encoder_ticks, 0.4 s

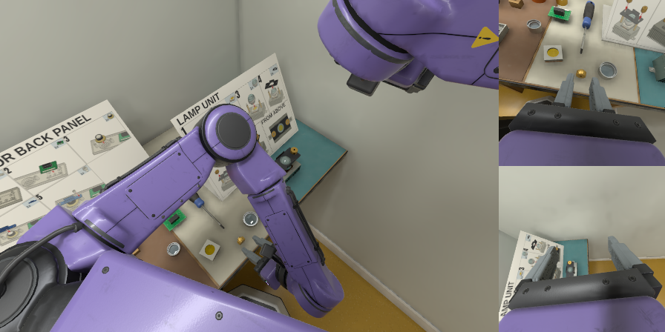R joints 149 23 71 110 57 107 65, 484 -70 466, 74 -27 -62, -34 -94 0, 94. L joints 94 -16 54 109 44 131 143, 271 63 54, 32 72 -62, 91 -41 0, 31. Torso joints 818. Base. Head 18 56. Camera 118 22 672, 53 17 -83, 31 -95 0
3741,2306,2861,3302,2697,3269,2783,94,3122,1861,2658,3292,2544,3541,3676,31,818,0,0,2048,2254,2685

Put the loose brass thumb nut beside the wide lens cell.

3738,2306,2860,3308,2694,3267,2791,94,3092,1869,2651,3280,2506,3556,3666,31,822,0,0,2048,2254,2684
